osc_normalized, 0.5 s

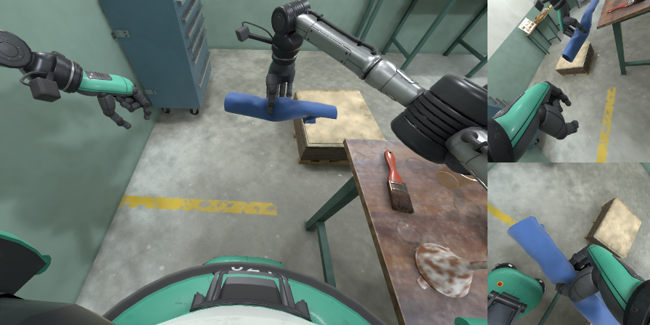R 553 -47 153, -57 1 -82, 82 -2 -57, 24, tips 21 19 124, 20 62 127, 3 55 126, -12 54 122, -28 51 110. L 445 304 193, -1 0 -100, -70 72 0, 20, tips 15 -22 124, 16 -72 125, 6 -43 74, -10 -41 66, -21 -39 60. Base. Head 4 52. Camera 112 5 526, 55 4 -84, 6 -100 -1

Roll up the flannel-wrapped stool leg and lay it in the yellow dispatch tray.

[0.000, 0.000, 0.000, 0.000, 0.000, 0.000, 0.81, 0.000, 0.000, 0.000, 0.000, 0.000, 0.000, 0.000, 0.000, 0.000, 0.000, 0.000, 0.000, 0.000, 0.000, 0.000, 0.000, 0.000, 0.000, 0.000, 0.000, 0.000, 0.58, 0.000, 0.000, 0.000, 0.000, 0.000, 0.000, 0.000, 0.000, 0.000, 0.000, 0.000, 0.000, 0.000, 0.000, 0.000, 0.027, 0.000, -0.003, 0.000, 0.000]
